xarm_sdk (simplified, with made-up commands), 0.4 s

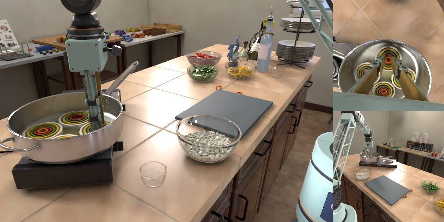R 570 -674 137, 0 0 -100, 75 66 0, 28. Base. Camera 1004 -106 493, -73 -53 -43, -59 81 0
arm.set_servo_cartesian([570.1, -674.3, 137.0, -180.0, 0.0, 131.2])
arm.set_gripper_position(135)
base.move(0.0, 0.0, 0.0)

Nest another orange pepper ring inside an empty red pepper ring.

arm.set_servo_cartesian([569.5, -673.5, 130.1, -180.0, 0.2, 131.2])
arm.set_gripper_position(112)
base.move(-0.2, 0.0, 0.0)
